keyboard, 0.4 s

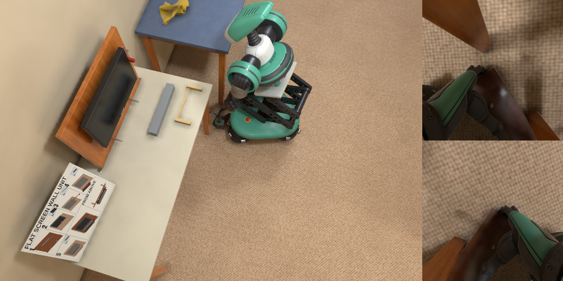R 154 2229 1317, -42 69 -59, 26 71 65, 96, tips 15 -36 107, 21 131 106, 4 132 107, -13 131 104, -31 125 83. L 33 2227 1071, 19 68 71, 32 -73 61, 96, tips 15 36 106, 21 -131 106, 4 -133 106, -12 -132 103, -31 -125 83. Base. Camera 2302, -2 93 36, 100 2 0

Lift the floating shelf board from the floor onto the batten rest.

R> d1 r6 s1 index 1 -2 1 middle 0 -2 1 ring 1 -1 0 L> d1 r6 index 0 1 0 middle 0 2 1 ring -1 1 1
